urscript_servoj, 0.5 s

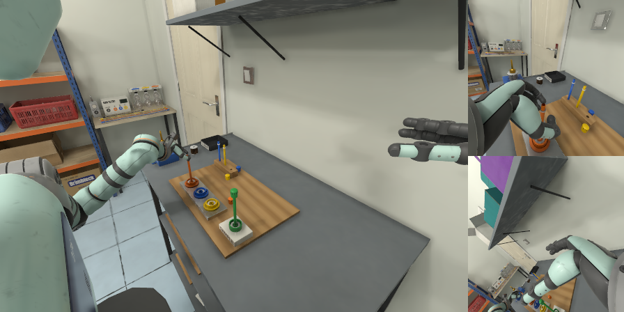R joints 39 69 2 121 -81 50 -117, 424 -161 452, -16 99 -5, 99 15 -6, 81, tips 13 -10 103, 18 89 104, 3 90 105. L joints 1 43 20 129 44 -96 130, 451 460 173, 74 -20 -64, -25 -97 0, 17, tips 14 -19 91, 14 -60 92, 6 -36 62. Torso joints 275. Base. Camera 147 -207 548, 54 69 -48, 78 -63 -3
servoj([0.6746, 1.1982, 0.0324, 2.1084, -1.4195, 0.8794, -2.0363]) # right
rq_move(0) # right
set_thumb([0.013, -0.010, 0.103]) # right
set_index([0.018, 0.089, 0.104]) # right
set_middle([0.003, 0.090, 0.105]) # right
servoj([0.0097, 0.7471, 0.3424, 2.2589, 0.7675, -1.6705, 2.2621]) # left
rq_move(202) # left
set_thumb([0.014, -0.019, 0.091]) # left
set_index([0.014, -0.060, 0.092]) # left
set_middle([0.006, -0.036, 0.062]) # left
set_torso([0.275])
set_base([0.000, 0.000, 0.0000])

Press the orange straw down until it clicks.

servoj([0.6834, 1.1963, 0.0216, 2.1038, -1.4233, 0.8785, -2.0350]) # right
servoj([-0.0033, 0.7287, 0.3153, 2.2248, 0.7090, -1.6026, 2.2376]) # left
rq_move(201) # left
set_thumb([0.014, -0.018, 0.091]) # left
set_base([0.000, 0.000, -0.0001])
